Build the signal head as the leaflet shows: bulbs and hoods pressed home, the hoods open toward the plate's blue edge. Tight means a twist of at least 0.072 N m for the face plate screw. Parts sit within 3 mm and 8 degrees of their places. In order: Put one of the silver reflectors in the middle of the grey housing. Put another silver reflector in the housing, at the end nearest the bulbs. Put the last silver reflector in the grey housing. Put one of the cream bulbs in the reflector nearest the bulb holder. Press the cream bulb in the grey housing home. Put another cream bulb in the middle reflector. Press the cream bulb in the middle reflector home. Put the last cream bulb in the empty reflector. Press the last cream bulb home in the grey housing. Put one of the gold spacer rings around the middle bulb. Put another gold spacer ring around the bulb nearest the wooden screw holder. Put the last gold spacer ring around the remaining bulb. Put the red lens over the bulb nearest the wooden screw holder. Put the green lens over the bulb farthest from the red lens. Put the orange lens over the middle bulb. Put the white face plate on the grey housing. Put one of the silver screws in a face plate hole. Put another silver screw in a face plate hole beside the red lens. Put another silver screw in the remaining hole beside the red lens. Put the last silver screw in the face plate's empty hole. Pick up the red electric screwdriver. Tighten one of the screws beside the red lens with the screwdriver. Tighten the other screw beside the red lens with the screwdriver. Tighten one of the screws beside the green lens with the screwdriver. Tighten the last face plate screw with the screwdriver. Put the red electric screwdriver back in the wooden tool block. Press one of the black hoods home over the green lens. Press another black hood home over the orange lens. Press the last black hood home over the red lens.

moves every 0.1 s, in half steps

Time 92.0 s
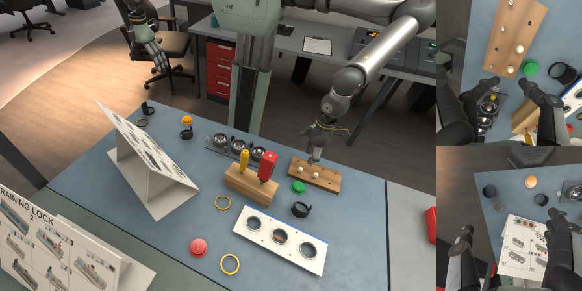C547 R430609467500600500590500456126t500425645i523574647m500574647r477574647e401516531 L591658387500600500486500401032t500526645i523398629m500476646r477398629e641550427

L566524458500508500500
L542534473500506500500
L521538489
L504534500
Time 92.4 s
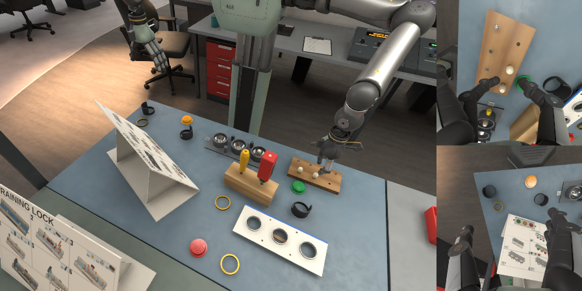C547 R430609466500600500590500456126t500425645i523574647m500574647r477574647e401516531 L602666380500600501481501402032t500526645i523398629m500476646r477398629e642553427

L498520504
hold
L499498503
hold
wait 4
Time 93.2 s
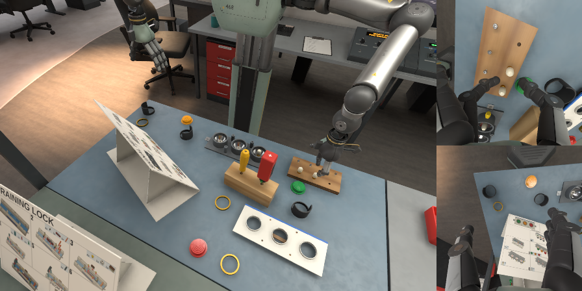C547 R430609466500600500590500456126t500425645i523574647m500574647r477574647e401516531 L601668380500600500481500402032t500526645i523398629m500476646r477398629e641554427

hold
L498514501
L499532498
L499538498e478508483
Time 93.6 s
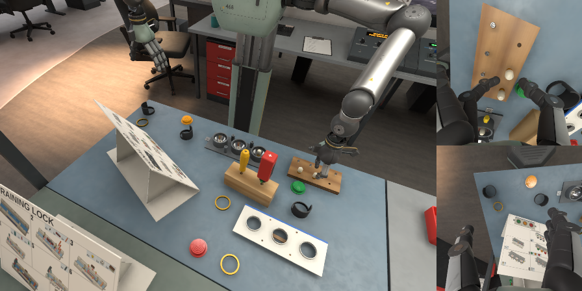C547 R430609466500600500590500456126t500425645i523574647m500574647r477574647e401516531 L601673380500600501481501402032t500526645i523398629m500476646r477398629e639555426

L498532501
L499516503
L500504504
hold
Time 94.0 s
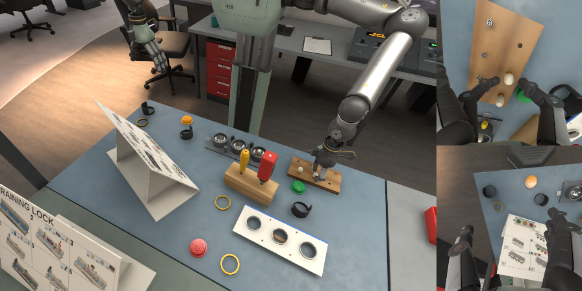C547 R430609466500600500590500456126t500425645i523574647m500574647r477574647e401516531 L601676380500600500481500402032t500526645i523398629m500476646r477398629e637556424

hold
Lt500499500m500501500
L499500503t500495500m500504500
hold
Lm500504500
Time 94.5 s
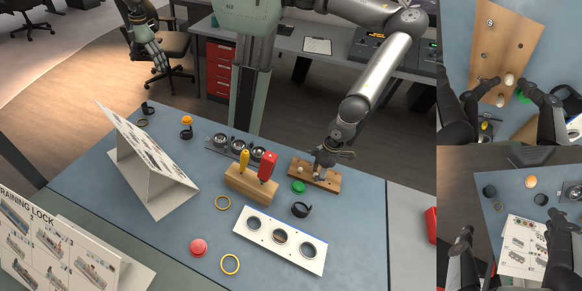C547 R430609466500600500590500456126t500425645i523574647m500574647r477574647e401516531 L601676380500600500481500402027t500523645i523398629m500478646r477398629e637556424

Lt500496500m500504500
Lt500496500m500504500
Lt500496500m500504500
Lt500496500m500504500
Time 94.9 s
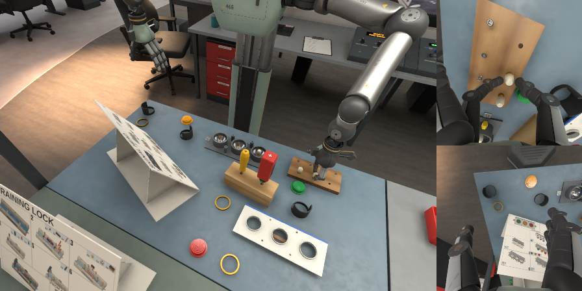C547 R430609466500600500590500456126t500425645i523574647m500574647r477574647e401516531 L601676380500600500481500402018t500519645i523398629m500483646r477398629e637556424

Lt500496500m500504500
L500496500t500496500m500504500
L501484502t500494498i500502501m500510496r500501501
L498470504t500487494i500506505m500522490r500504503
